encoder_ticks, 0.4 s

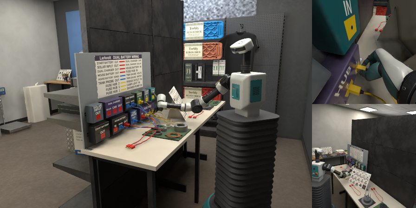R joints 35 34 62 -21 -90 131, 475 -663 923, 40 -44 -81, -73 -68 0, 3, tips 15 34 124, 16 58 126, 7 45 63, -10 43 56, -22 42 51. Torso joints 337. Base. Camera 1091 1351 1453, -29 -93 -21, -95 30 -2
2442,2432,2753,1804,1019,3533,3,15,34,124,16,58,126,7,45,63,-10,43,56,-22,42,51,337,0,0,2048

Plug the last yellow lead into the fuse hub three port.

2431,2437,2768,1810,1019,3536,0,16,37,123,16,55,124,7,45,64,-10,44,56,-22,42,51,337,0,0,2048
